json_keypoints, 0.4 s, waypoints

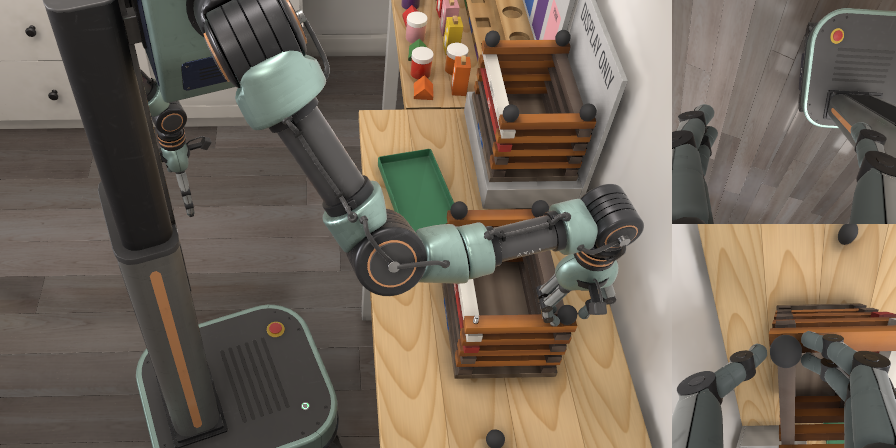R 489 -465 981, 0 0 -100, -95 30 0, 33, tips 0 -25 145, 12 25 146, -12 24 146. L 0 300 677, 0 0 -100, 0 -100 0, 126, tips 0 75 145, 12 -74 147, -12 -74 147. Base. Camera -116 -985 2044, 23 59 -77, 93 -36 1
{"right": {"points": [489.4, -464.9, 1101.1, 514.1, -472.9, 981.0, 464.0, -456.9, 981.1], "thumb": [0.0, -25.3, 145.3], "index": [11.5, 24.6, 146.3], "middle": [-11.5, 24.2, 146.3]}, "left": {"points": [0.4, 299.9, 797.3, 0.1, 227.1, 677.2, 0.2, 373.2, 677.4], "thumb": [0.0, 75.1, 145.4], "index": [11.5, -74.1, 146.5], "middle": [-11.5, -74.1, 146.5]}, "base": [0.0, 0.0, 0.000]}

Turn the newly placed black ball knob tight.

{"right": {"points": [488.8, -464.7, 1101.1, 507.8, -470.8, 981.0, 469.0, -458.5, 981.1], "thumb": [0.0, -19.8, 145.3], "index": [11.5, 19.6, 146.3], "middle": [-11.5, 19.2, 146.3]}, "left": {"points": [0.3, 299.8, 797.3, 0.2, 227.0, 677.2, 0.2, 373.1, 677.5]}, "base": [-0.1, 0.1, 0.000]}
